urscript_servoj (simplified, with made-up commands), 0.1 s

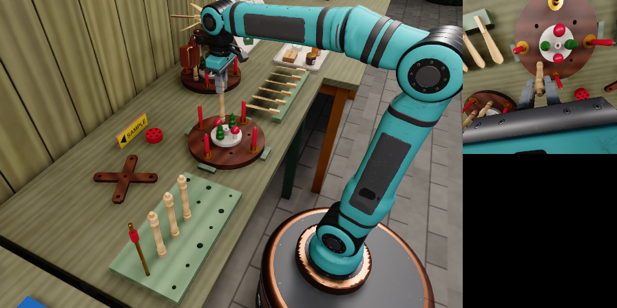R joints -3 -9 108 0 81 -13, 563 28 169, 0 0 -100, -28 96 0, 20. Camera -76 694 742, 49 -54 -68, -75 -67 0
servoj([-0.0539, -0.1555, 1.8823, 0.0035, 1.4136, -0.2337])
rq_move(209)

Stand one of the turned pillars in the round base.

servoj([-0.0543, -0.1539, 1.9085, 0.0034, 1.3858, -0.2334])
rq_move(233)
